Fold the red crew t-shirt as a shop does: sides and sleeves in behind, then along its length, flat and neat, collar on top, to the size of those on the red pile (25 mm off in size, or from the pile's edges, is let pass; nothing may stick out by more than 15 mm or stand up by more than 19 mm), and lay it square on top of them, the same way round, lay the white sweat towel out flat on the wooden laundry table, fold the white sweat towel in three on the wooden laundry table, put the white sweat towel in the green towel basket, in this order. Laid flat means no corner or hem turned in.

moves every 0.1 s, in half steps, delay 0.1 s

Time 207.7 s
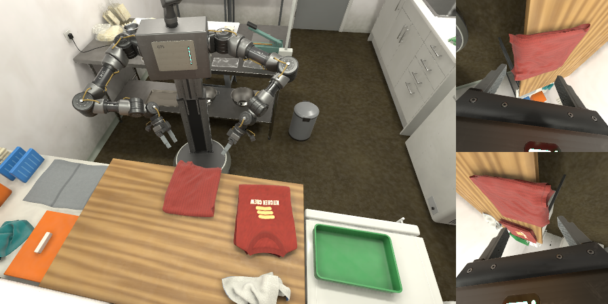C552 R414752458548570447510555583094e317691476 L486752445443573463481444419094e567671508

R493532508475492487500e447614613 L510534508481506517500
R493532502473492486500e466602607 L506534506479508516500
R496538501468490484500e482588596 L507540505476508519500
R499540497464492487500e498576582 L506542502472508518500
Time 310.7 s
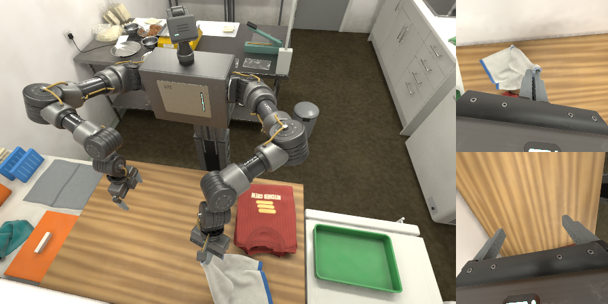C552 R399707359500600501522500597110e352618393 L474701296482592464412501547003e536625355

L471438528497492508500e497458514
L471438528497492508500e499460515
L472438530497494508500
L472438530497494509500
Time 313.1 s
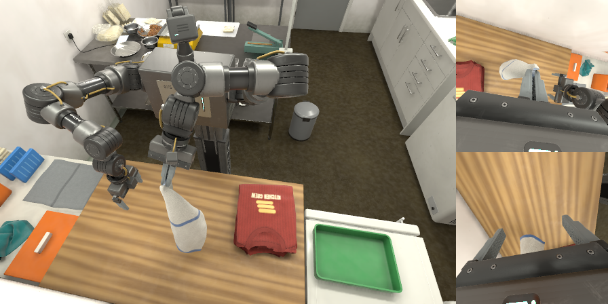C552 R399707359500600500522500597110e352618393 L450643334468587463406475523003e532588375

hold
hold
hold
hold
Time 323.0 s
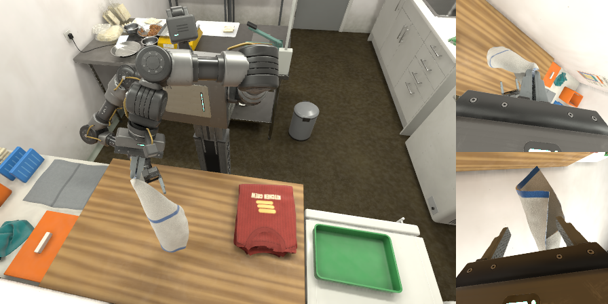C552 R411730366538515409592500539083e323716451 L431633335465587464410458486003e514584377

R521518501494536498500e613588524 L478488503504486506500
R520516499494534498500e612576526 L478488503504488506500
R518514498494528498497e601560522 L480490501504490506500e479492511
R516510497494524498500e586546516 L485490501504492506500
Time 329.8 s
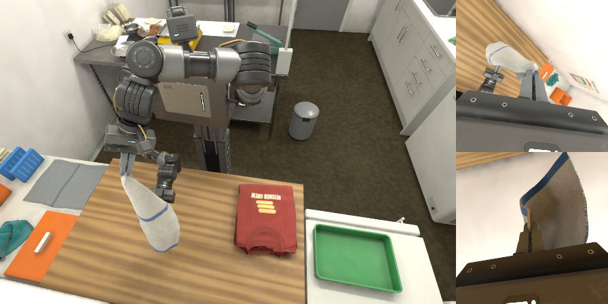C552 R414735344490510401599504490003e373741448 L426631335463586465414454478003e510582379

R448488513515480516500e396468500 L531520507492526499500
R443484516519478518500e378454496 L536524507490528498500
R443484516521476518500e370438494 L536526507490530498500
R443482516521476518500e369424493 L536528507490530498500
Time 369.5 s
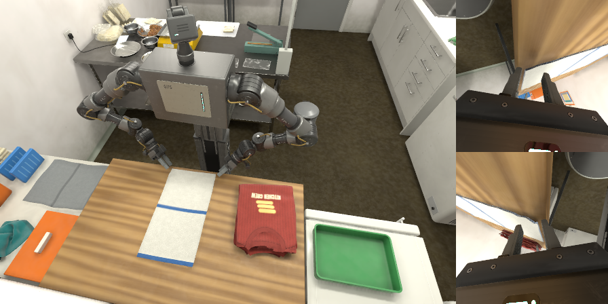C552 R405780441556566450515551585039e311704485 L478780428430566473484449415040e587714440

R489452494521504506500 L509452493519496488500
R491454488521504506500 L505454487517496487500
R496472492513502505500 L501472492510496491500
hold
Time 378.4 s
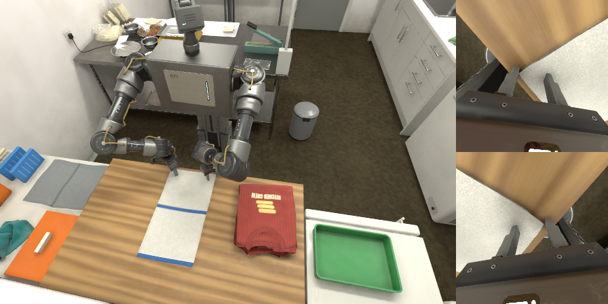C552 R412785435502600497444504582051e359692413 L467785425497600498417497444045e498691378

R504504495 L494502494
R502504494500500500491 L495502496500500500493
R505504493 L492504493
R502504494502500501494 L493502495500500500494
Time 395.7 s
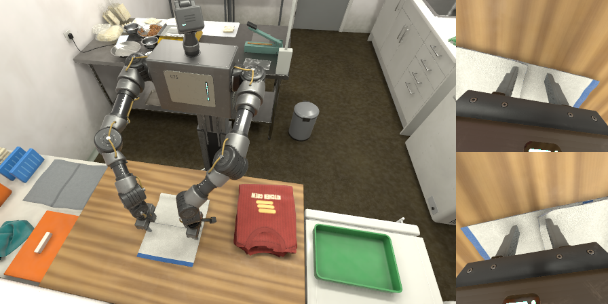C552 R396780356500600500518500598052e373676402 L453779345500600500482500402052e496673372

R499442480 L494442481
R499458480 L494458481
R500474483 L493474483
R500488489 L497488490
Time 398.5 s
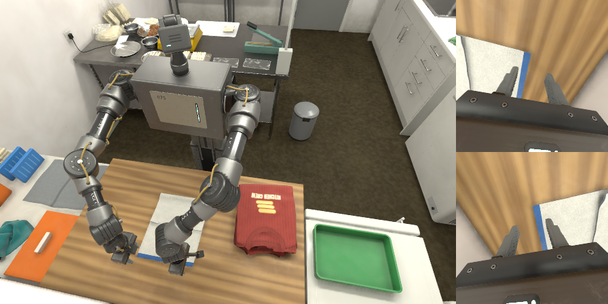C552 R388766318500600500518500598052e366667367 L444766307500600500482500402052e487664338

R500502500500504500500 L500502500500496500500
R500504500500510500500 L500504500500490500500
R499506504500518500500 L503506503502482501500
R502506507501524498500 L502504505502476501500
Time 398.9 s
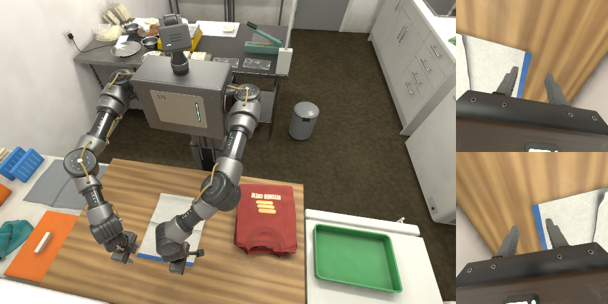C552 R388766318500600500521500598052e365667367 L444766308500600500485500401052e488664338

R502506507503530499500 L504506508502470501500
R502508507503534499500 L505508508500466500500
R501510509502536501500 L505510508500464500500
R501510509500538500500 L504510508502464501500
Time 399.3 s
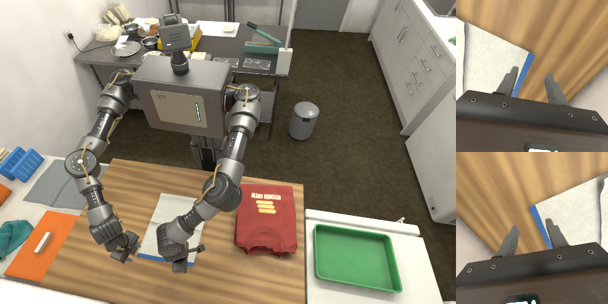C552 R388767319501600501539499592052e365670368 L445767309500600501505501400052e489667338

R501508509501538498500 L504510508502462501500
R498508510503538499500 L505510510502462501500
R501508509503538499500 L505508510502462501500
R504508508503536499500 L504508508502464501500
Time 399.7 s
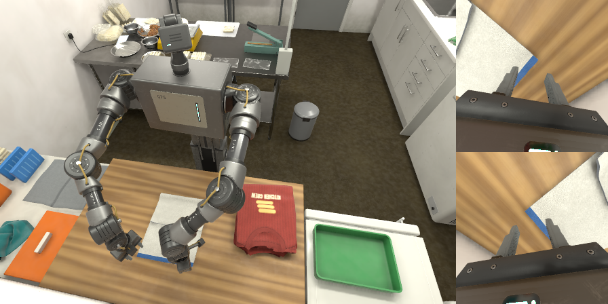C552 R388769321502600502562498578052e363673369 L446769311499600502530502405052e492670338

R502508507501532498500 L504510506502468501500
R502508507500528500500 L502508505500474500500
R501506504500522500500 L502504505500480500500
R501504504500514500500 L501502504500486500500
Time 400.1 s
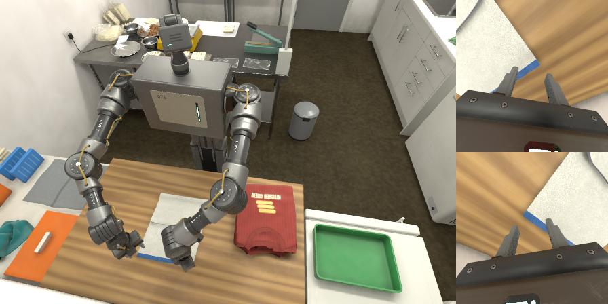C552 R389771323503600502578497562052e362675370 L447771312498600503551503414052e494673338

R499502502500508500500 L503502503500492500500
hold
hold
hold
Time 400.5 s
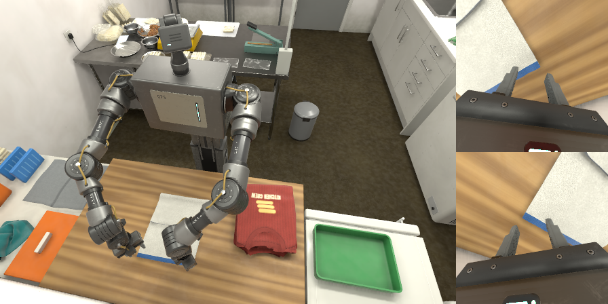C552 R389772323503600502583497556052e362676370 L447772312498600502557503418052e495674338

hold
R500506500 L497506501
R500514500 L499514502
R499526502 L499526502503500499500
R500532500 L500532500
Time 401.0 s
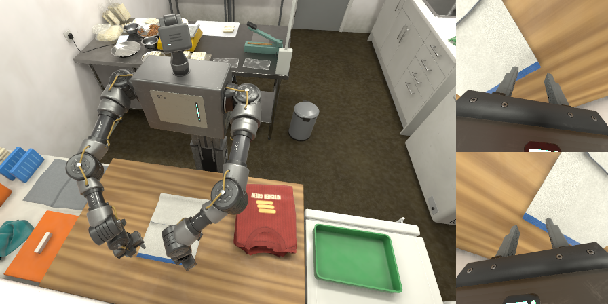C552 R389773323503600502582497557052e362677370 L447773313498600502556503417052e494675338

R500536500 L497536501
R500536500 L499536502
R500528500500500500500 L499530502
R502520501 L499522502
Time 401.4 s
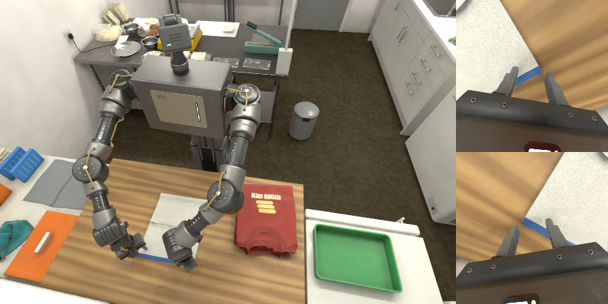C552 R389780323503600502582496557052e366681371 L447780313498600504557504418052e491679340

R502510501
L500504500
hold
hold
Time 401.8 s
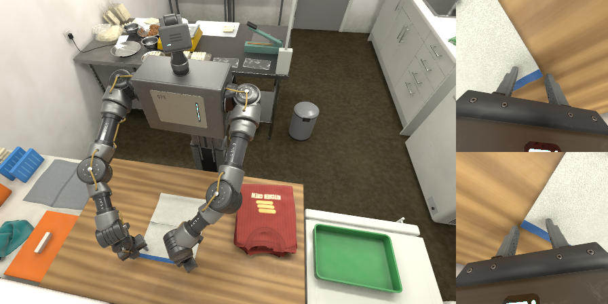C552 R389783323503600502582496557052e368683371 L446783313498600504556504418052e490681341

R500500500
R500502500 L500502500
R500508500 L500506500
R500512500 L500510500
R499512502 L502512501
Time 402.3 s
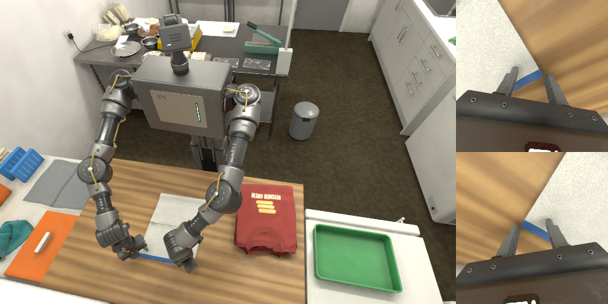C552 R389783323503600502582496557052e368684371 L446783313498600503557504418052e489682342

R501510503 L501512503
R502508501 L499510502
R502506501 L500506500
R500506500 L500506500
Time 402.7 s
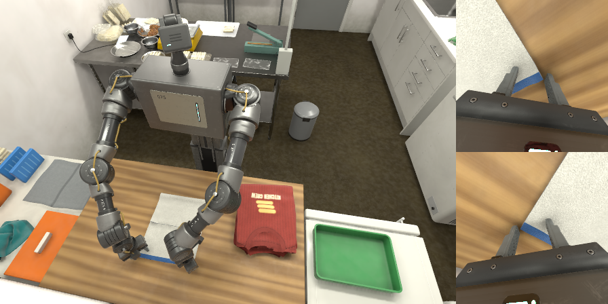C552 R389785323503600502582496557052e370685371 L447785313498600503557504418052e488683342

hold
hold
R502504501500498500494 L497504501500500500493
R503504503 L497504503
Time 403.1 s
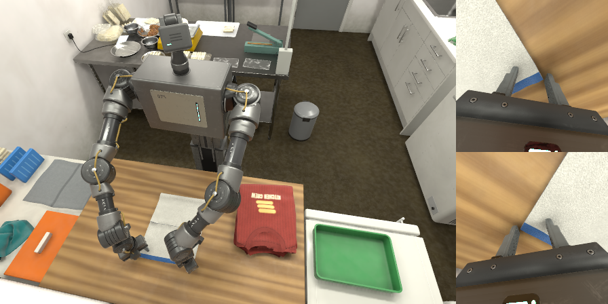C552 R389785323503600502582496557052e370685371 L447785313498600504557504418052e488683343

R505506504500500500490 L495504507500500500487
R505506504 L495504507
R505504504501500503492 L496504505498500499494
R507504505 L496504505
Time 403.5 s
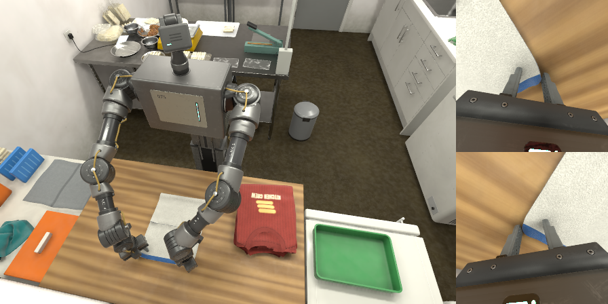C552 R390785324504600502582496557035e370685372 L446785314498600504557505418033e489683342

R505506504499500502493 L499506504501500498493
R505506504 L495506507
R502504505500500500494 L498504506501500498494
R504506506 L495504507
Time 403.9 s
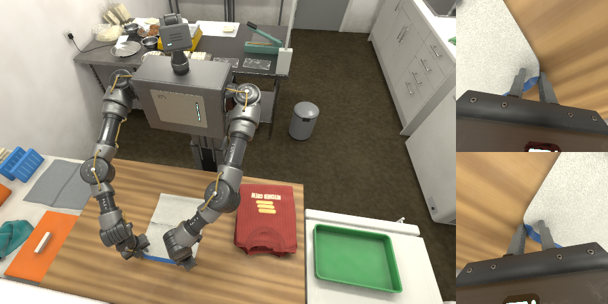C552 R391785324503600502582496557020e369685372 L445785315498600504557505418020e488684343

R502506505502500501493 L498506506498500499493
R504504506 L497506508
R502506505500500500496 L498506506500500500496
R504506506 L498504506
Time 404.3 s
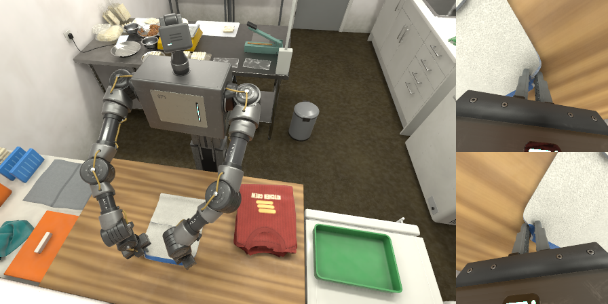C552 R393785325503600503582496557008e369685372 L444785316498600503557504418008e489684343

R504506506500500500495 L498504506501500498495
R504506506 L495506507
R503506503 L498506506
L499504504
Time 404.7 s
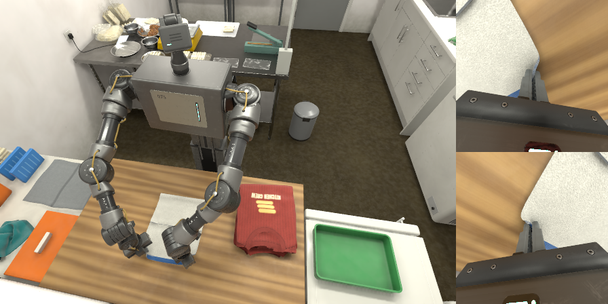C552 R393785326504600502582496557004e368685372 L443785317498600503557504418004e488684343

R501504503
hold
hold
hold
R499498502 L499498502499502502500
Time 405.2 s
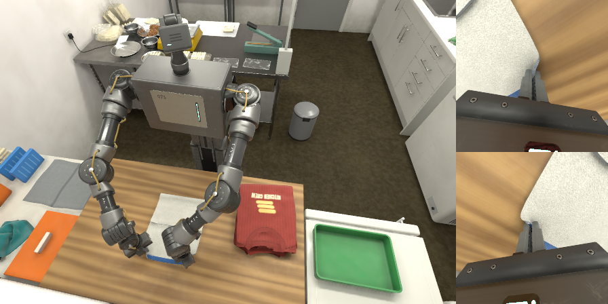C552 R394785326503600502582496557004e368685372 L443785317499600503557504418004e488684343

R501492504498498499500 L499490504499504504500
R501484504495494496500 L501484504500506506500
R501480504494492494500 L502480505499508508500
R499474508495490492500 L501474509498510512500
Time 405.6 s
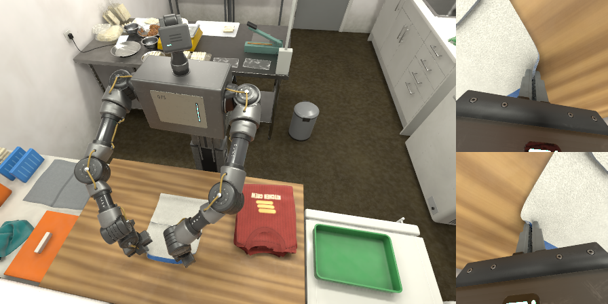C552 R394783327505600500580496559004e364685372 L443783318496600503554505416004e491683341

R502470513493488489500 L502470511495512513500
R505464517492484487500 L503466514495514515500
R504462518490482486500 L505462517496516516500
R505462521489482483500 L503462520498518518500
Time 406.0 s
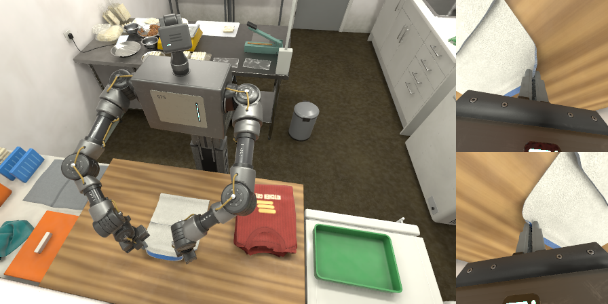C552 R394777329513599496574493567004e353682375 L444777320487599501546507412004e502680339

R504464525489480483500 L504464523495520519500
R505462527488478481500 L505464527494524523500
R506462530486476480500 L506462530496526524500
R507464534484474479500 L509464533495526526500
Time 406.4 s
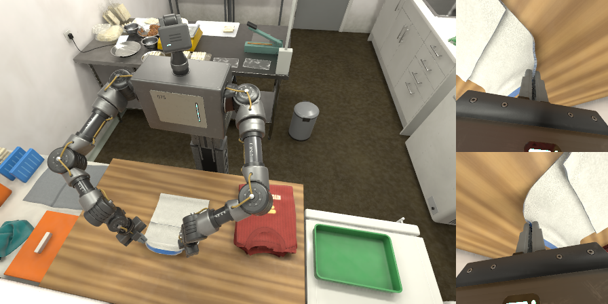C552 R395769334525596490563491577004e340679380 L445769325473596500532509406004e516677337

R508466537486474480500 L509464535495524526500e572492507
R507470539487476478500 L507468539493524525500e571494511
R507474539487476478500 L507472541493524525500e567498514
R506478543485474477500 L510478544495526526500
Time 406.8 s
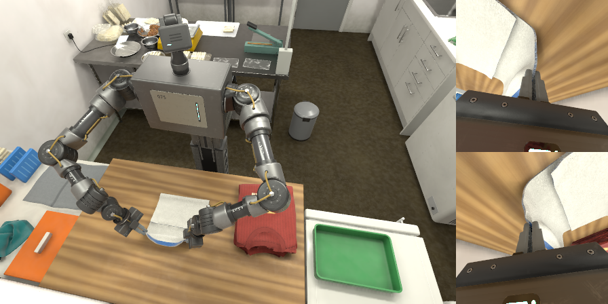C552 R396763341540591486548492587004e327679389 L446762332457590502514508401004e531675338

R508478543484474479500e454500545 L510480544495526526500
R509482546486476480500 L509482546496526524500
R510484548486476480500 L510484548494524523500
R510488548486476480500 L511488546493524525500
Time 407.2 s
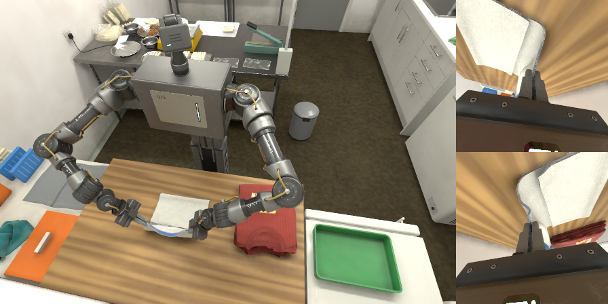C552 R398759350555583486532495595004e318679398 L448758341443582507495505400004e543677342

R508492548486476480500 L510494548493524525500
R509498546483484488500 L509498546489516517500
R509506546480492497500 L509504546484508509500
R509512546480498503500 L509512546479502505500
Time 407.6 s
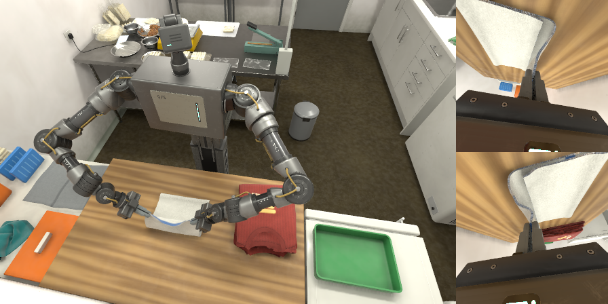C552 R400758360565575485519503598004e312682407 L450757350434574510482497402004e553680348

R508516548480500503500 L509518546477500504500
R507520545480500503500 L510522544479500505500
R508524543477500504500 L510522542479500505500e521532529
R507526539477500504500 L509524539479500505500e518538532
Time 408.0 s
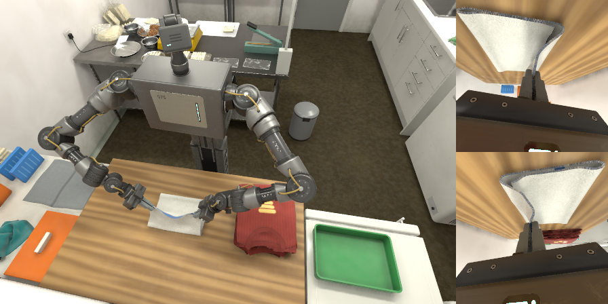C552 R401761369563574475518518597004e308687416 L452761359431573499482482403004e558687353

R507526539477500504500 L507526539477500504500
R508528537478500503500 L507530539477500504500
R508530537478500503500 L508530537477500504500
R507532534477500504500 L507532534479500505500
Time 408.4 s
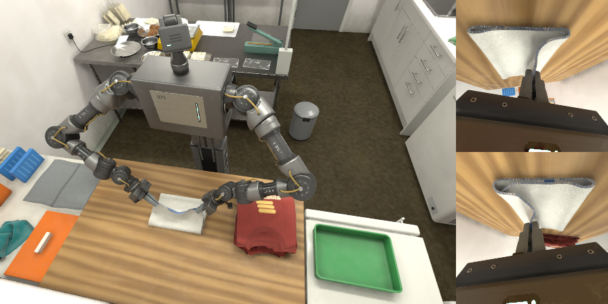C552 R403766376561570464517532593004e307693426 L453766367429570489483467407003e562695360

R507534534479500505500e505534544 L507532534479500505500
R506530530480500503500 L506530530480500503500
R507528528480500503500 L506528530480498503500
R504524525482500504500 L504526525482498504500
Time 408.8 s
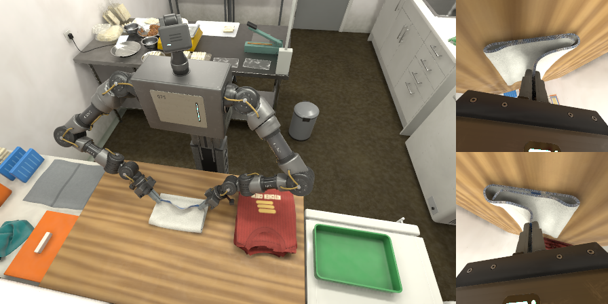C552 R404773383559566454516546587004e308700435 L455773373428566479484454413003e564705371

R504522523484500503500 L505522521484500503500
R503516516487500502500 L505516515487500502500
R504514512490500503500 L504512512489500502500
R502508507493500502500 L501510509
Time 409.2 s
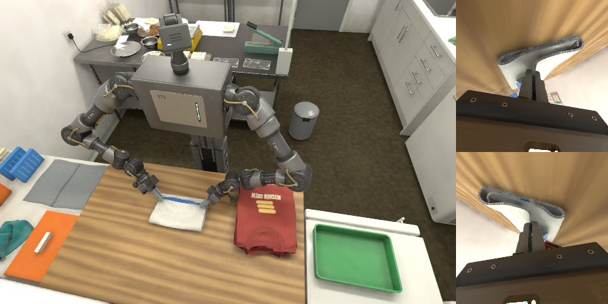C552 R405777387558562448515555582004e310706442 L455777377427562472485446417003e565712379

R502506507494500500500 L502508507496500501500
R501504504496500501500 L501504504496500501500
hold
hold
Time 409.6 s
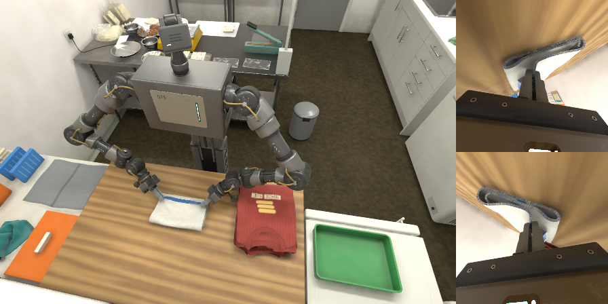C552 R405778388558561446515557580004e311708444 L456778379426561470485443419003e565715382

hold
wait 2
R498498495 L498498493
R496498488 L498496487
R496496482501500498500 L496496482
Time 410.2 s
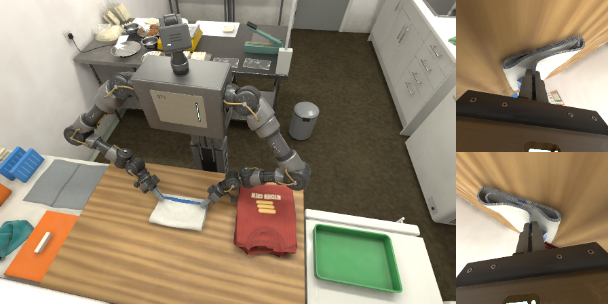C552 R405778387558561446515557581004e311708444 L455778378426561470485442420003e565715382

R495496479 L497496480
R496496477 L496498477
R496498477 L496498475e493488478
R497500478 L496500477
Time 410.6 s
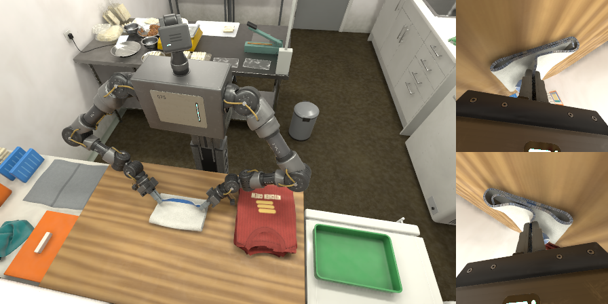C552 R404777383558561446515557581004e310706442 L455777374426561470485443419003e565713380

R496502482 L496502482
R497502486 L498504489
R499502491 L499502491
hold
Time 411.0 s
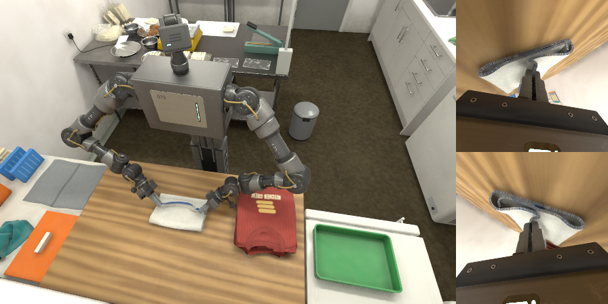C552 R403778379558561446515557581004e311706440 L454778370426561470485443419003e564712377

hold
L500500500
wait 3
R502496507497500501500 L502496507501500498500
R503492516 L503492516
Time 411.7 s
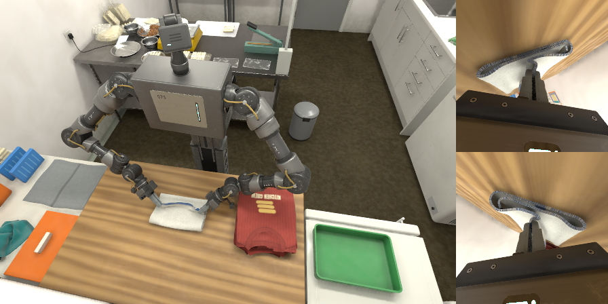C552 R404778379558561446515557581004e311706439 L454778370426561470485443419003e563712377

R504492525 L506494525
R505496527 L507498528
R504504529 L507504528
R505508527 L505506527
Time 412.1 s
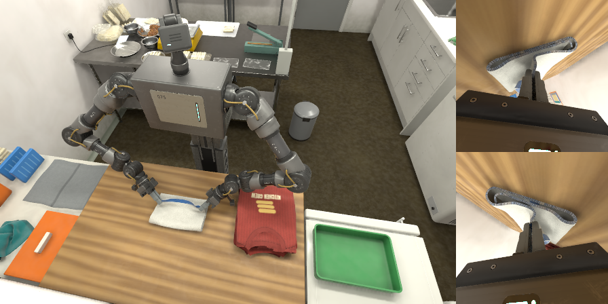C552 R404777383558561446515558580004e311706442 L455777374427561471485443419003e565712379

R503508522497498501500 L503508520497500501500
R501506515496498501500 L503506514496500501500
R499502508 L504504508
R501502504
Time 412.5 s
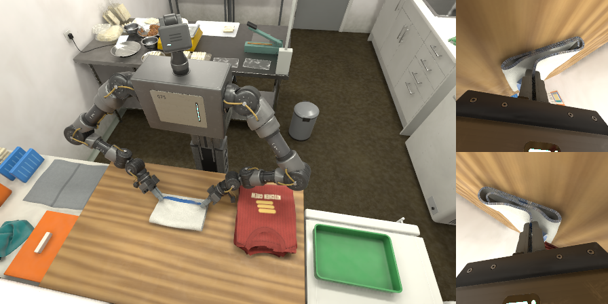C552 R405778388558560445514559580004e311708445 L456778378427561470485442420003e565715382

hold
hold
hold
hold
R500500500500502500510 L499498502499500502510
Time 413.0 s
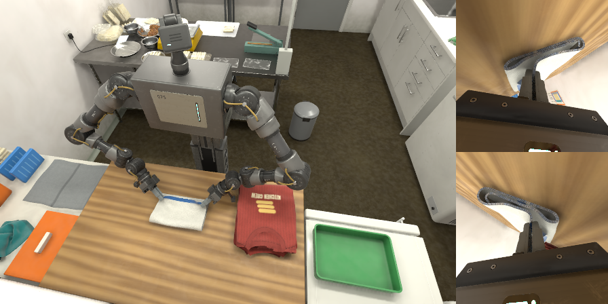C552 R405778388558560445514559579004e311708446 L456778379427561469485442420003e565715383

R502498501500502500518 L499498504499500502519
R501498503501502503500 L501498504498498499500
R500500506501502504513e499500497 L502500505499498497516
R497500509500506506500 L506500506498496493500
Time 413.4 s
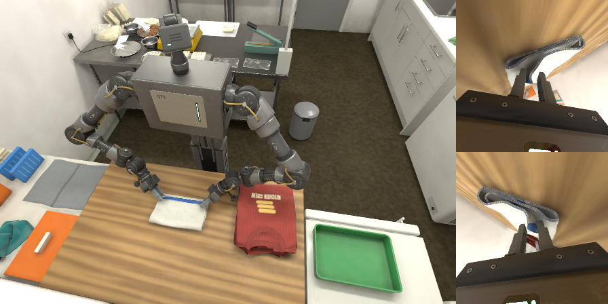C552 R405778389557561445515559580028e311708446 L456778379427560469485441420028e565715384

R496500511501508509500 L509500510497492490500
R496500518504508512500 L510500514500490489500
R494500521506508513500 L513500517502490488500
R493500525507510511500 L515500518503492486500
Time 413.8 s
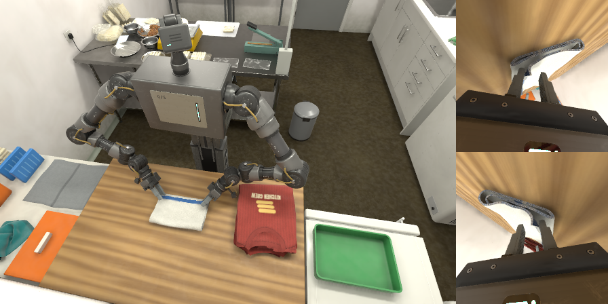C552 R404778391550565443515558580029e312709447 L458778381432565465486442420029e565718387

R493500525507510511503 L516500521503492486503
R493500525509508510500 L515500523503492486500
R495500526511508510500 L515500524505492485504e491518520
R496498524514506509500 L513498522509492486500
